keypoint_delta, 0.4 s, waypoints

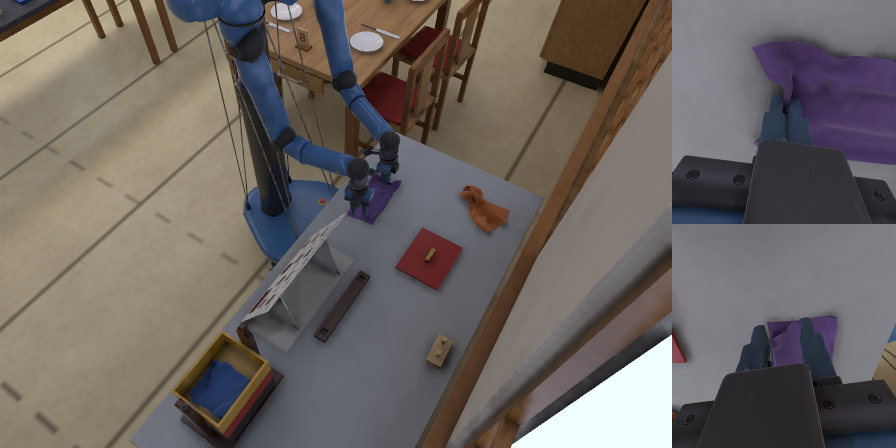R 85 1419 1058, 6 100 -3, -91 7 40, 32. L 200 1514 1290, 1 100 1, -55 1 -83, 5. Base. Camera 1531, 0 82 58, 100 0 0

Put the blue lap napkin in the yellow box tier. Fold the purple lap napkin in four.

R500500500 L496486493502502507507499515 B500500500
